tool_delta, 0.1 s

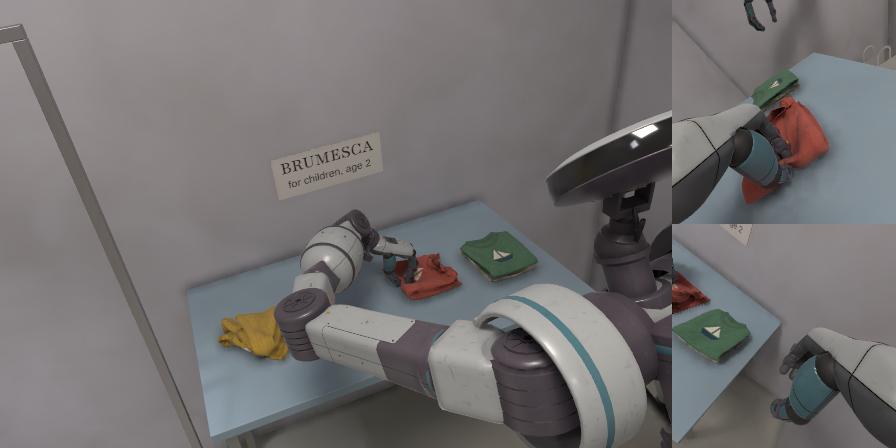R 634 822 1289, 1 100 1, -42 -1 91, 46, tips 21 25 153, 30 91 155, 6 91 154. L 65 1006 1267, 7 100 2, -94 7 -34, 8, tips 22 -43 154, 30 -70 155, 6 -71 154. Base. Camera 1030, -7 53 85, 99 13 0

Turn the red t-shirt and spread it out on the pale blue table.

R500500500500500500501t500500500m500500500 L500499503500500500492t500494499i500506499m500505500 B500500500
